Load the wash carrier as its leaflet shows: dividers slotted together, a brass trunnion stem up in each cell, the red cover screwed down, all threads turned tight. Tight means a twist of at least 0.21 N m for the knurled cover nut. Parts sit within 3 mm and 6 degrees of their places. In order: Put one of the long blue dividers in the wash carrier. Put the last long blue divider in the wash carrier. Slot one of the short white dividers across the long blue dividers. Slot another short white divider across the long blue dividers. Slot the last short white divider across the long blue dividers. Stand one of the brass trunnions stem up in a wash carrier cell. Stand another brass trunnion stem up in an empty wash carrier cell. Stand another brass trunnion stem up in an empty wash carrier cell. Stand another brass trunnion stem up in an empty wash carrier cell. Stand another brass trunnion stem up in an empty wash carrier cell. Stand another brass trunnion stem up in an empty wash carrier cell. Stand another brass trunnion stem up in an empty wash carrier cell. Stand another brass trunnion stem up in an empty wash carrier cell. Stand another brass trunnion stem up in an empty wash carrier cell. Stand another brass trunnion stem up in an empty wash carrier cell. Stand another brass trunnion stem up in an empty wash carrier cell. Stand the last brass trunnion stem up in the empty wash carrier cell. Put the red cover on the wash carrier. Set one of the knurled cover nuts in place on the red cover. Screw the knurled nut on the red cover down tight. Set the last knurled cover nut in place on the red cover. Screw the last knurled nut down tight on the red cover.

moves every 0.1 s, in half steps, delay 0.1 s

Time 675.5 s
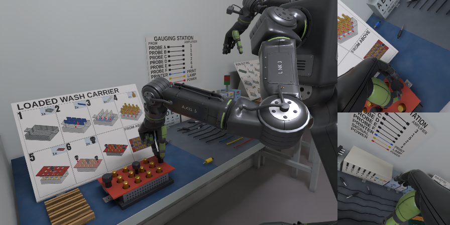C517 R577511519501600499460501592096t515488623i521606624m504606625r487607622l472604602e657465529 L488581407502598482516482403021t516471624i524435625m507435625r490459557l478459551e552539354

L507496500500610500500r500498499
L506496498502610499500
L506496498502610499500
L506496498500608500500
L505496497500608500500
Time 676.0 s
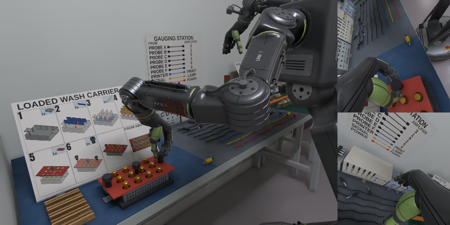C517 R577510519501600499460501592096t515488623i521606624m504606625r487607622l472604602e657465529 L488581407486598490425482437021t516471624i524435625m506435625r490457556l478458551e535529357

L505496497500610500500
L504496495501610502500
L504496495501608502500
L502496496500608500500
L502496496500602500500e471460511
